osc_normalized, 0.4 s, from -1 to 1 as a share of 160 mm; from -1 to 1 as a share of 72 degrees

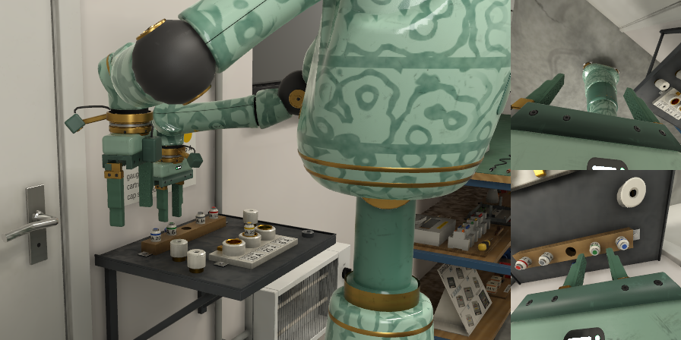R 467 -281 971, 0 -1 -100, 33 95 -1, 38. L 386 143 1096, 0 0 -100, 0 -100 0, 110. Base. Camera -5 1125 1369, 19 -96 -20, -98 -20 1

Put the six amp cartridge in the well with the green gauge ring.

[-0.011, -0.003, -0.146, 0.000, 0.000, 0.000, 0.31, 0.000, 0.000, 0.000, 0.000, 0.000, 0.000, -1.00, 0.000, 0.000, 0.000]
